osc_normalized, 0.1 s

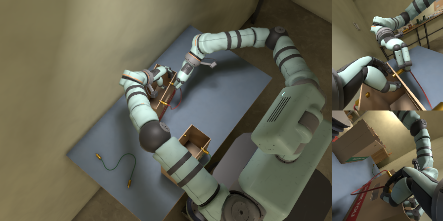R 489 -90 164, 17 39 -91, -11 92 37, 0, tips 15 31 90, 16 43 91, 6 38 52. L 531 -87 173, -32 -23 -92, -11 97 -21, 33, tips 22 -15 105, 19 -58 105, 3 -61 105. Base. Camera 172 406 1310, 23 -31 -92, -80 -60 0

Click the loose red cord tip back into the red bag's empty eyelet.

[-0.003, 0.000, 0.001, 0.000, 0.000, 0.000, 1.00, -0.006, -0.026, 0.008, -0.012, 0.037, 0.017, 0.000, 0.000, 0.013, 0.000, 0.000, 0.000, 0.000, 0.000, 0.000, 0.20, -0.009, 0.000, 0.005, 0.000, 0.000, 0.000, 0.000, 0.000, 0.000, 0.000, 0.000, 0.000]
